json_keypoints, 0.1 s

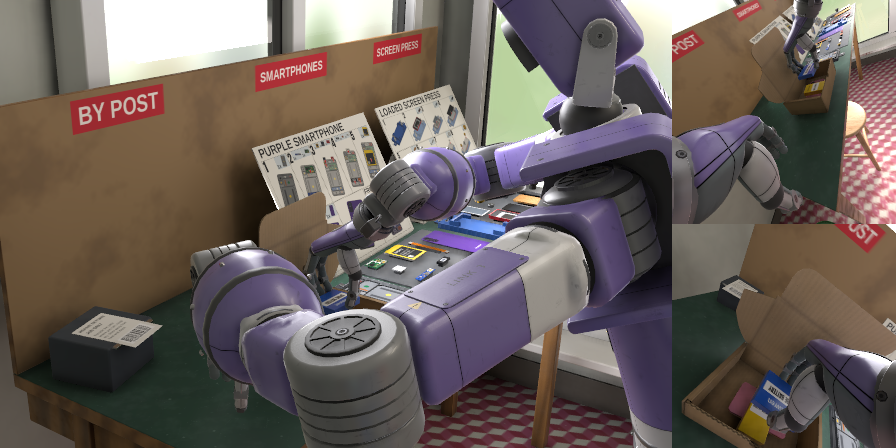R 455 -156 111, 0 0 -100, 97 -22 0, 47, tips 15 15 124, 21 77 125, 4 77 125, -12 72 121. L 471 158 120, 0 1 -100, -51 86 0, 58, tips 15 -10 124, 21 -83 125, 4 -83 125, -13 -84 122. Base. Camera 73 961 662, 30 -89 -34, -94 -33 2
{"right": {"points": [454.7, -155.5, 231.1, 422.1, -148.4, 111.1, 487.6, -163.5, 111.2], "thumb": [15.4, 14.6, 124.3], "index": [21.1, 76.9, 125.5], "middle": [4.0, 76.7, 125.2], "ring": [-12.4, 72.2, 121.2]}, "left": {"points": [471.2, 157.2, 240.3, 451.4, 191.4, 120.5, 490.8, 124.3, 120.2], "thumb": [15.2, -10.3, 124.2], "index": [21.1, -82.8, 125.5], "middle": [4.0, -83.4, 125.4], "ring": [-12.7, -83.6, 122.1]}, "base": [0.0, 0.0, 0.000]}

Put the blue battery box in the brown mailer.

{"right": {"points": [457.3, -157.3, 221.9, 432.1, -150.9, 101.8, 483.4, -162.7, 102.0], "thumb": [15.7, 27.4, 122.4], "index": [21.0, 68.8, 124.4], "middle": [4.1, 72.7, 124.1], "ring": [-12.4, 71.7, 121.0]}, "left": {"points": [471.1, 157.2, 240.3, 451.3, 191.5, 120.5, 490.9, 124.1, 120.1], "thumb": [15.3, -10.4, 124.3], "index": [21.1, -82.9, 125.5], "middle": [4.0, -83.2, 125.4], "ring": [-12.7, -84.1, 122.1]}}
